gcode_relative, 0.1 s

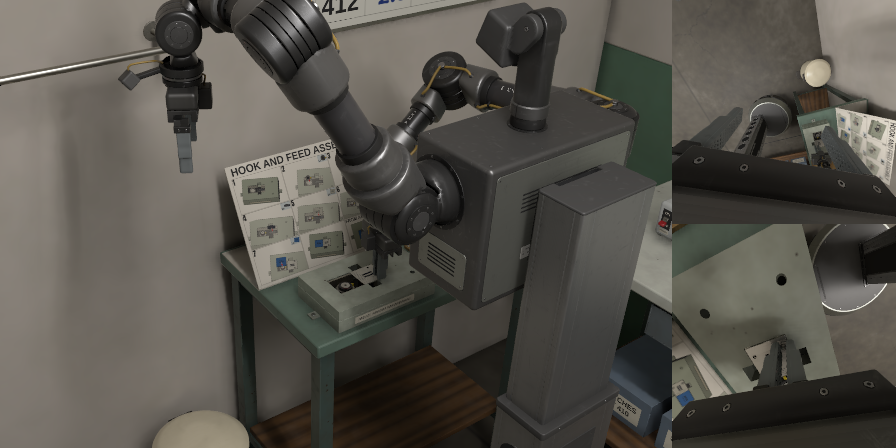R 423 -1 66, 0 0 -100, -99 17 0, 8. L 345 495 547, 0 0 -100, 86 -51 0, 110. Base. Camera -824 1043 1169, 69 -51 -52, -58 -81 2

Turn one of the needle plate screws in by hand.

T1 G91 G1 X0.0 Y0.0 Z0.0 A0.0 B0.0 C-3.1 S5.6
